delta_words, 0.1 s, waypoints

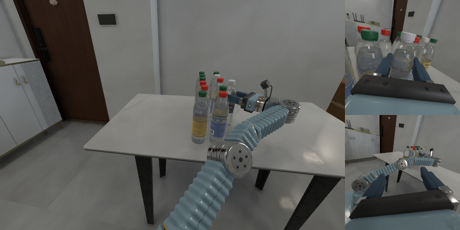R 301 202 30, -42 7 91, 83 -38 41, 94. L 267 250 675, -71 -2 70, 71 0 71, 55. Camera 422, 0 46 89, 100 0 0

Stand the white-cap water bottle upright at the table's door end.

R right 0 L right 10 up 5 near 15 ccw 1 tipleft 1 close 12
